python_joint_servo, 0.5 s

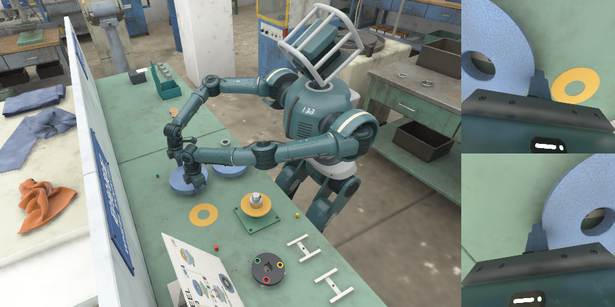R joints 91 41 -109 74 -85 73 -153, 551 -288 30, 1 -2 -100, -8 100 -2, 0. L joints 86 -17 -108 34 -79 78 -123, 539 -96 29, 0 1 -100, -9 100 1, 0. Torso joints 370. Base. Camera 734 731 912, -31 -71 -63, -89 45 -6
right.servo_j([1.596, 0.717, -1.908, 1.291, -1.480, 1.273, -2.663])
right.gripper.move(0.000)
left.servo_j([1.500, -0.305, -1.886, 0.598, -1.373, 1.359, -2.155])
left.gripper.move(0.000)
torso.move(0.370)
base.move(0.000, 0.000, 0.000)

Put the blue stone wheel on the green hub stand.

right.servo_j([1.648, 0.725, -1.889, 1.354, -1.465, 1.321, -2.620])
left.servo_j([1.567, -0.246, -1.862, 0.733, -1.358, 1.373, -2.098])
